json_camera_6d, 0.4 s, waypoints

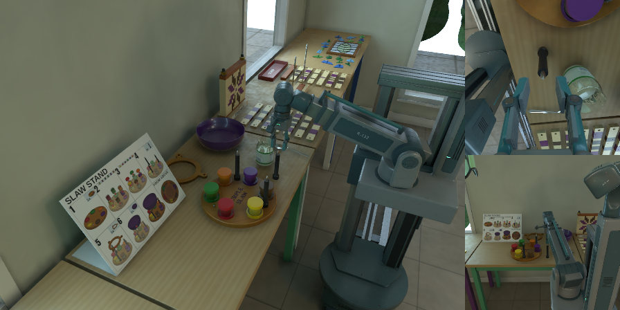R 189 -41 1446, 0 82 58, -86 -30 42, 37. Base. Camera 971, 0 -82 -58
{"arm": {"position": [0.189, -0.041, 1.446], "rotation": [-0.513, 0.495, -0.701, -0.858, -0.296, 0.419], "gripper": 0.037}, "base": [0.000, 0.000, 0.000]}

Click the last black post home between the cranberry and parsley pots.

{"arm": {"position": [0.188, 0.046, 1.508], "rotation": [-0.514, 0.494, -0.702, -0.858, -0.301, 0.416], "gripper": 0.037}, "base": [0.000, 0.000, 0.000]}
